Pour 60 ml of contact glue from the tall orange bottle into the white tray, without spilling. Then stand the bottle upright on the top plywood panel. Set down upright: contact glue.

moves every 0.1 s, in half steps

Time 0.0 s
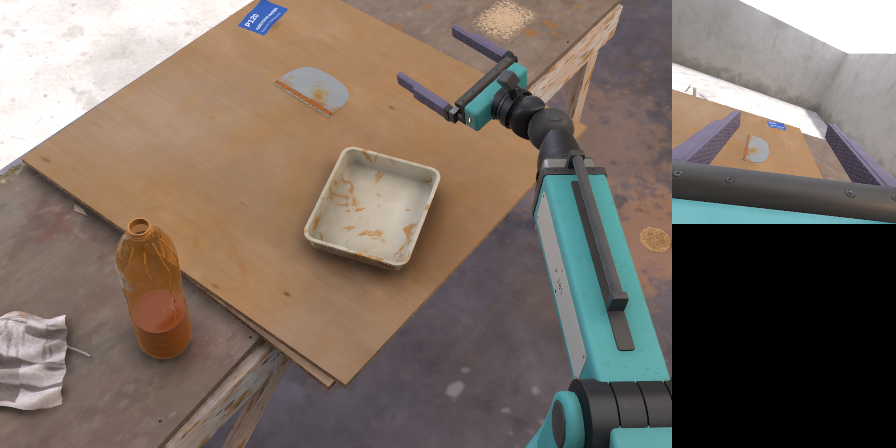C551 R547760561434507575572477566128e594754484

hold
R488502493498496499500
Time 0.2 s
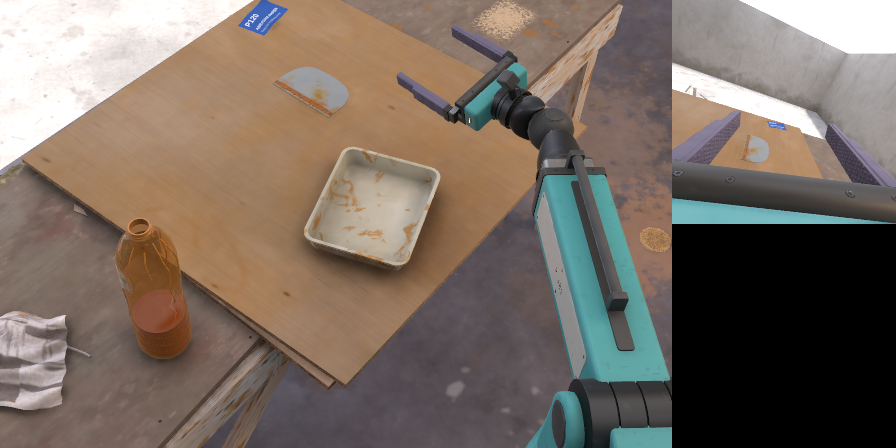C551 R547760561434507575572477566128e594754484

R469508485496492495500
R445514470494486491500
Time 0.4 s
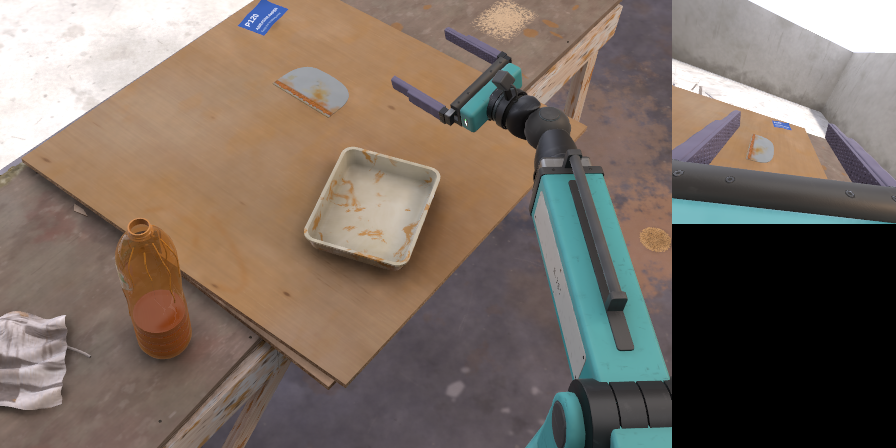C551 R543761559431510572569476569128e593754483

R425518457492480487500
R413522446491476486500
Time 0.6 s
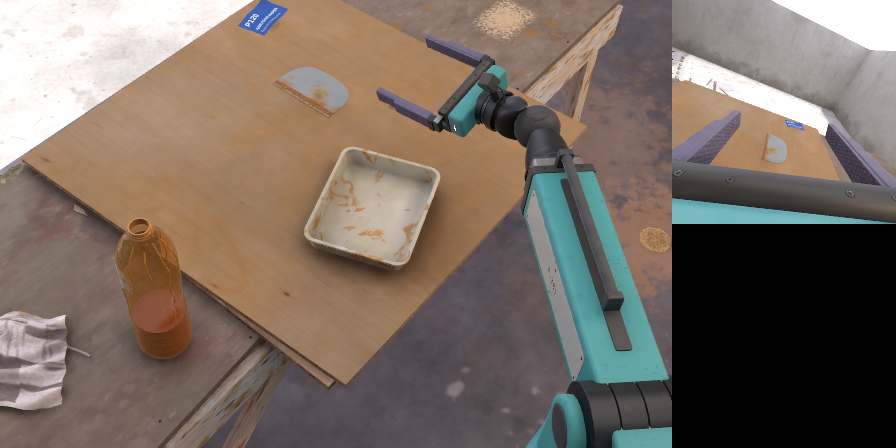C551 R535763554427515566562475575128e589752483

R408524437489474484500
R407524431489472484500
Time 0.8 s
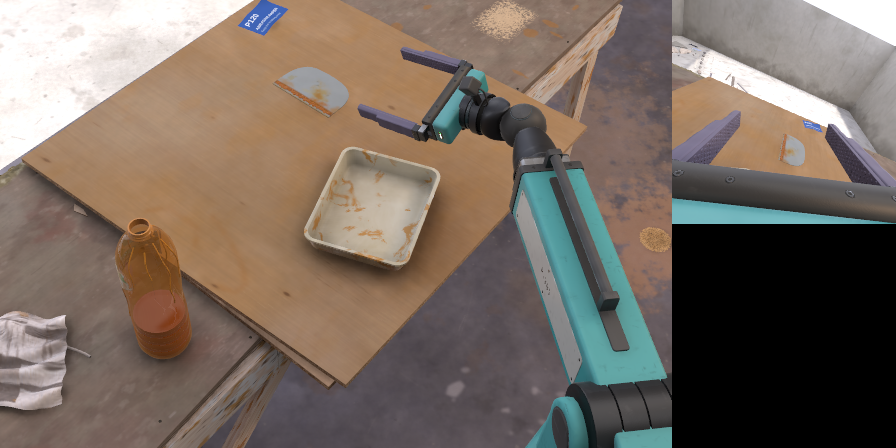C551 R525766547422522558553475581128e584751481

R408524430489470484500
R410526426489472484500
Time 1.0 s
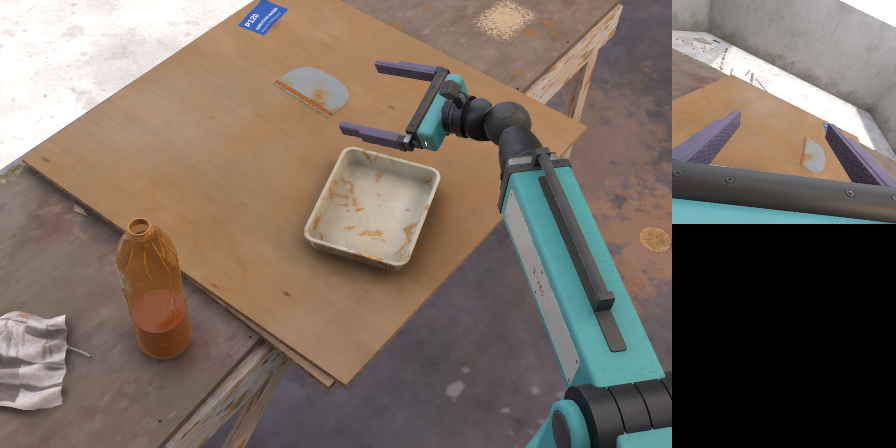C551 R515769539418529549543475587128e579749481

R413526423487472483500
R416524418487472483500
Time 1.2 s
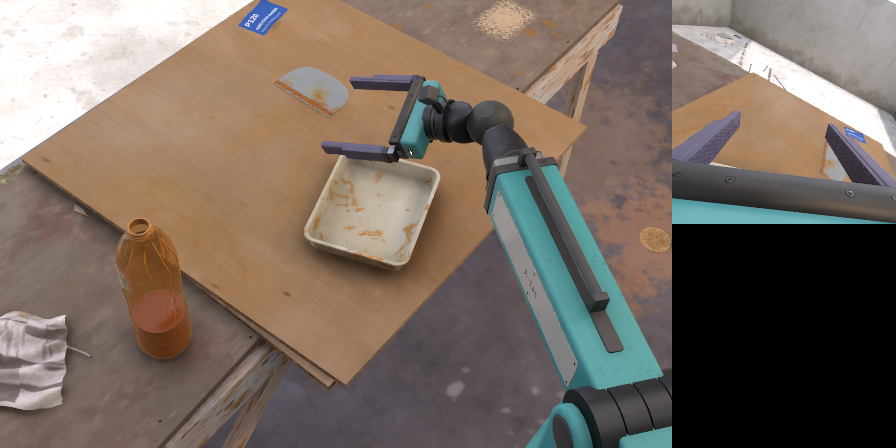C551 R506771531415536539533477592128e573747479

R422522417489472484500
R424524414489472484500
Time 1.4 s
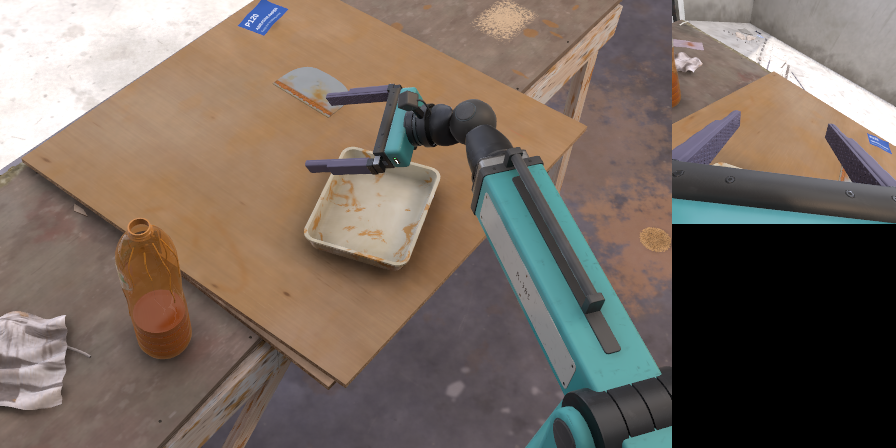C551 R498774522414542529522479595128e567746478

R425524413489472484500
R428522412489472484500
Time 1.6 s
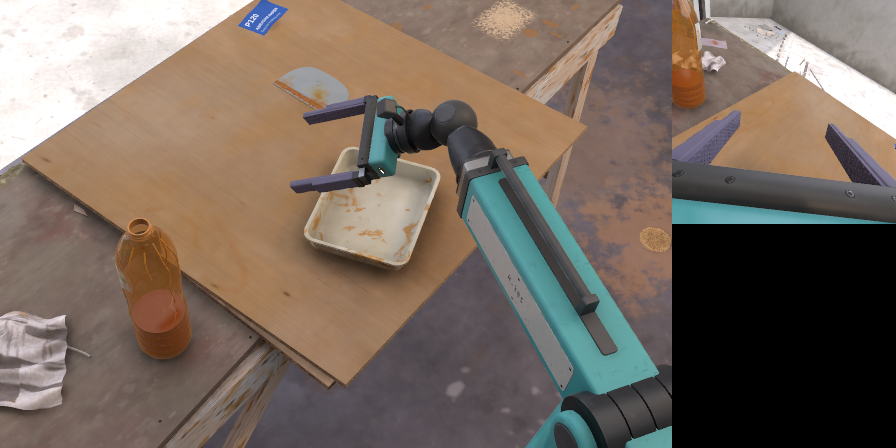C551 R490776512414548519512482598128e561744476

R432522410489472484500
R434522407489474484500
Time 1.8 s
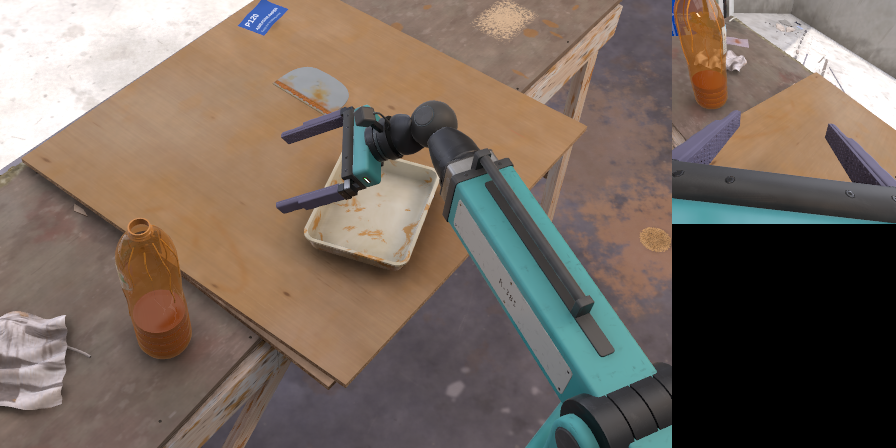C551 R483779503416553509501485599128e554743474

R437522404491474486500
R441522402491474486500
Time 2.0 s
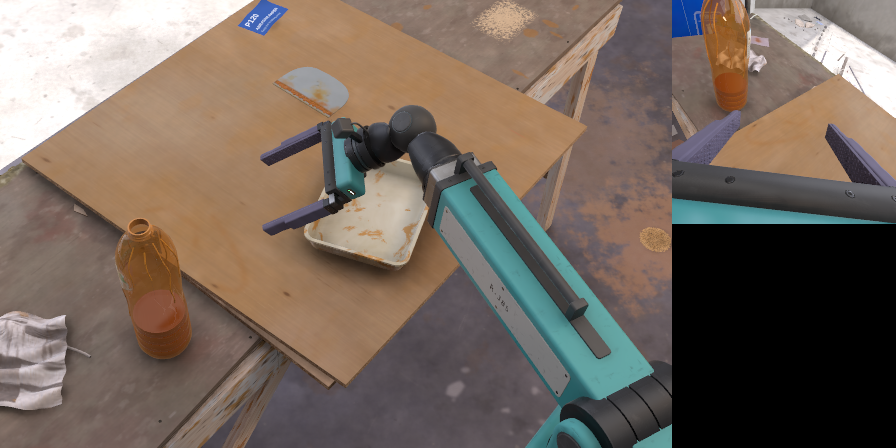C551 R476781492419558499491489599128e547742472

R444520401491474486500
R447518406491476486500
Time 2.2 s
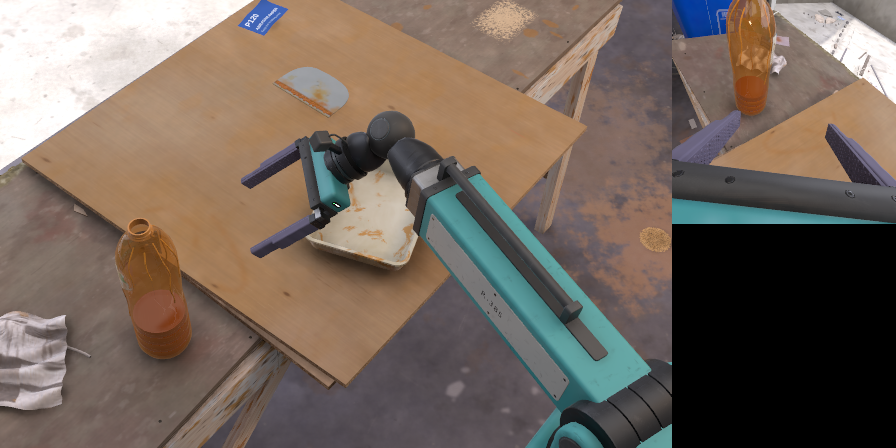C551 R471783482422562490482493598128e540742469

R454516411490478487500
R463514425493480490500
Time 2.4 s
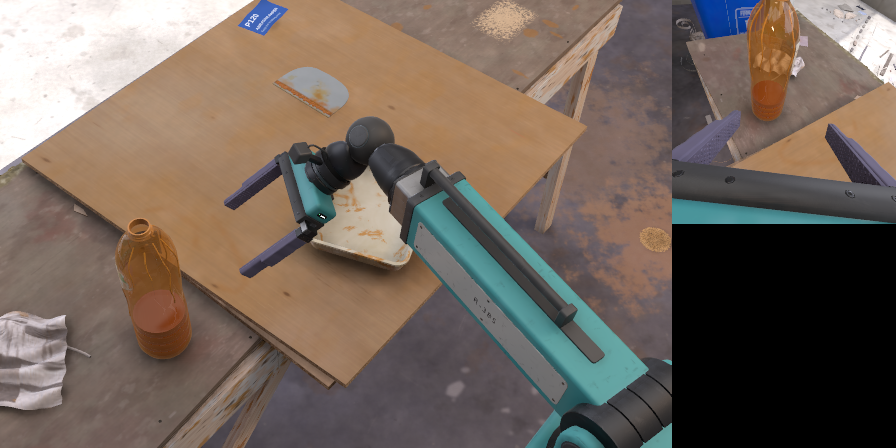C551 R466785473426565482474497596128e533741466

R473510443493486492500
R483506465495492496500
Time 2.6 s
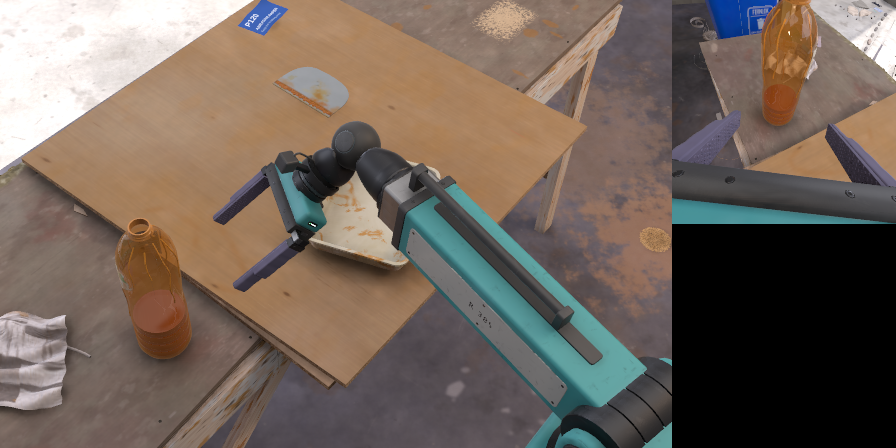C551 R464786468429567478470499595128e529741464

R493502485498496499500
hold
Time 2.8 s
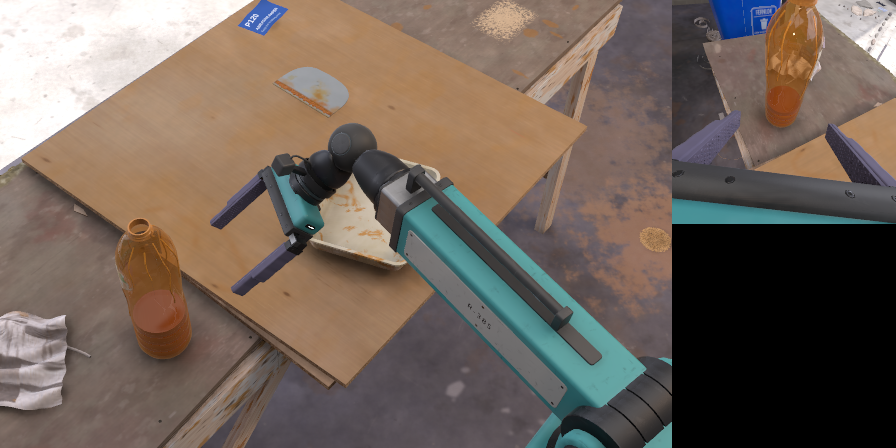C551 R463786466429567477469500595128e528741463

hold
R488508496
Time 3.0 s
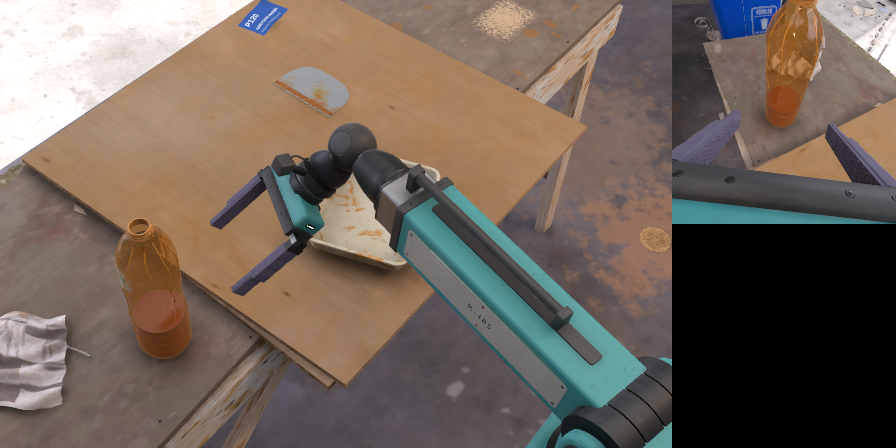C551 R463786466429567477469500595128e528741463

R473518490
R457528484501500498500
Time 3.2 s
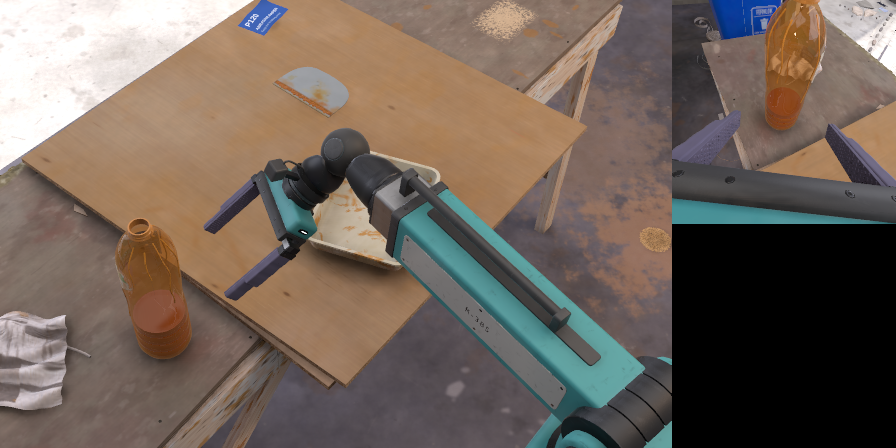C551 R459789465429567477469500595128e526743462

R450534480500500497500
R439538478501500496500
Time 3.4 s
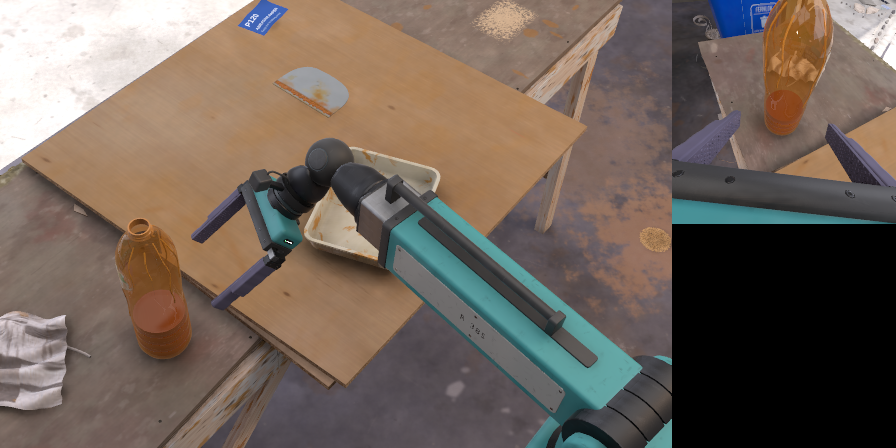C551 R455792463430568477468500595128e521745461

R432540475
R427540474502500497500
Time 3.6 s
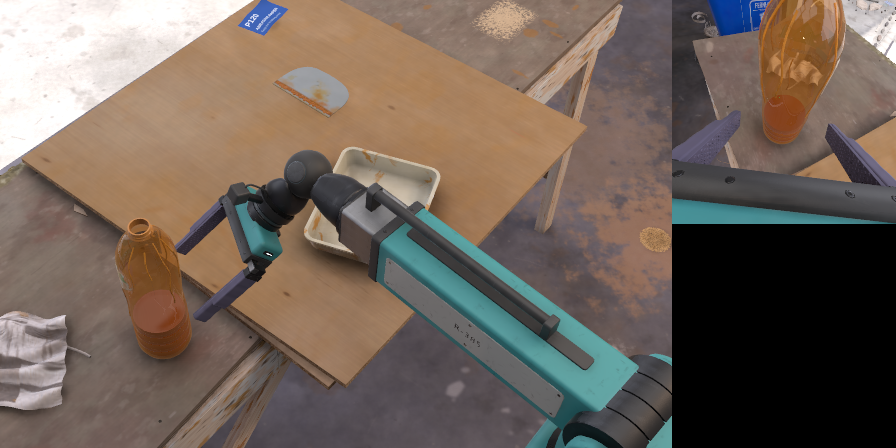C551 R446797460431569477468500595128e514748459

R428536477501500498473
R435530480
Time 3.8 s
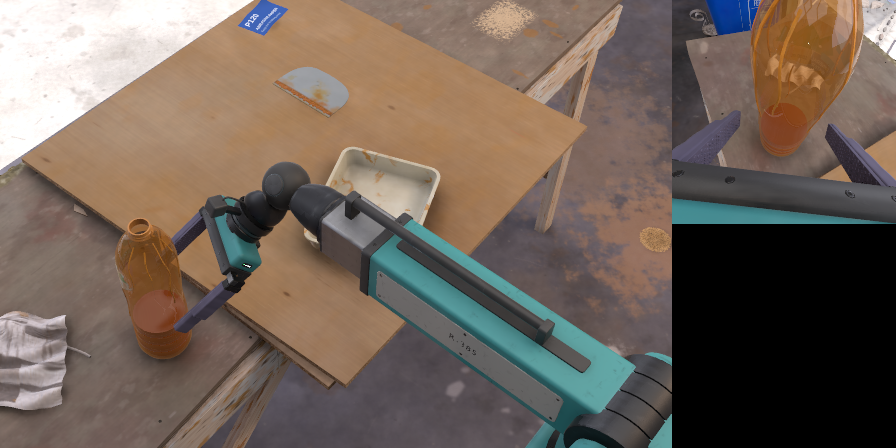C551 R439801457432570477468500595128e507751457

R446522482
R461512486
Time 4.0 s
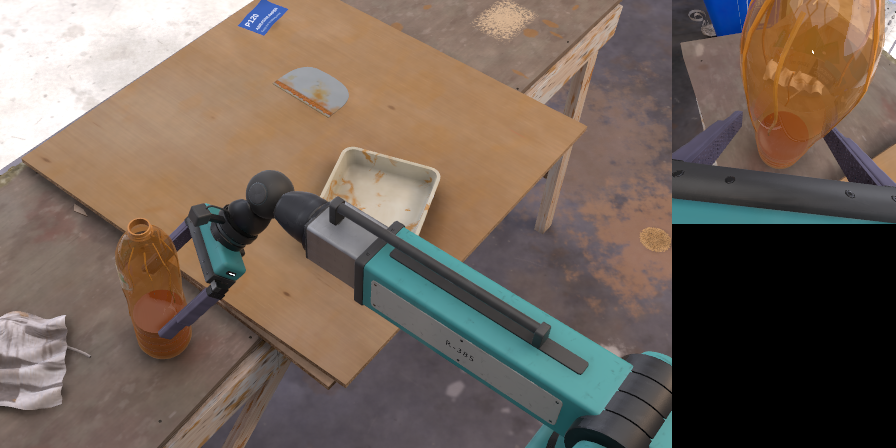C551 R433803455432570477468500595111e501753456

R472506491
R485504494
